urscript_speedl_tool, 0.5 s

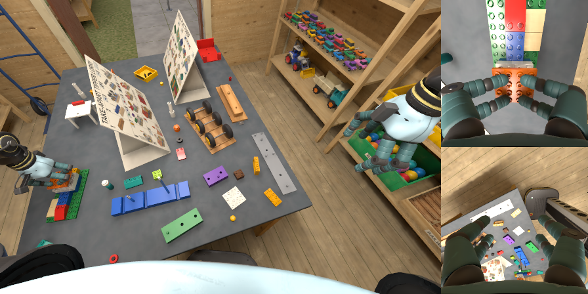R 310 334 217, -8 100 1, -12 0 -99, 76, tips 18 -46 131, 19 46 131, -19 46 131, -19 -46 131. L -567 605 263, 3 100 1, -99 3 -16, 14, tips 19 15 108, 19 -16 109, -19 -14 110, -19 14 110. Base. Head 4 56. Camera 1467, 0 83 56, 100 0 0

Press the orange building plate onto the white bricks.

speedl(in_tool([0.000, 0.000, 0.000, 0.00, 0.00, 0.00]), a=5) # right
rq_move(82) # right
set_thumb([0.000, 0.000, 0.000]) # right
set_index([0.000, 0.000, 0.000]) # right
set_middle([0.000, 0.000, 0.000]) # right
set_ring([0.000, 0.000, 0.000]) # right
speedl(in_tool([0.000, 0.001, 0.013, 0.00, 0.01, 0.00]), a=5) # left
rq_move(255) # left
set_thumb([0.000, 0.000, 0.000]) # left
set_index([0.000, 0.000, 0.000]) # left
set_middle([0.000, 0.000, 0.000]) # left
set_ring([0.000, 0.000, 0.000]) # left
set_base([0.000, 0.000, 0.000])
set_head([0.00, 0.00])
